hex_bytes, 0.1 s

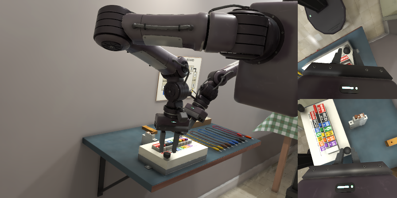R 195 371 1087, -47 85 -24, -47 0 88, 23. L 109 361 843, -1 100 0, -99 -1 -15, 35. Base. Camera 458, 3 22 97, 99 -12 0

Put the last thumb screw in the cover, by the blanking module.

7F37FC820800800800E3A800800800800800800AF9800800800
